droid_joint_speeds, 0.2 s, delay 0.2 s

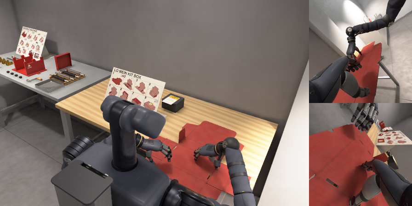R joints 44 27 -34 95 69 -82 -52, 561 -99 815, 24 1 -97, 4 100 2, 96, tips 15 -10 122, 21 103 125, 4 106 126, -12 107 122, -28 104 102. L joints 14 38 -20 135 61 -65 -11, 410 79 855, 21 -33 -92, -45 80 -39, 66, tips 15 -7 124, 21 -87 125, 4 -87 125, -12 -88 122, -27 -90 109. Torso joints 580. Base. Camera -378 -363 1696, 74 46 -50, 54 -84 2

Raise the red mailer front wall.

[0.00, 0.00, 0.00, 0.00, 0.00, 0.00, 0.00, 0.12, 0.000, 0.000, 0.000, 0.000, 0.000, 0.000, 0.000, 0.000, 0.000, 0.000, 0.000, 0.000, 0.000, 0.000, 0.000, -0.85, -0.41, -0.02, -0.01, -0.93, 0.81, -0.05, 0.31, 0.000, 0.000, 0.000, 0.000, 0.000, 0.000, 0.000, 0.000, 0.000, 0.000, 0.000, 0.000, 0.000, 0.000, 0.000, 0.000, 0.000, 0.000, 0.00]
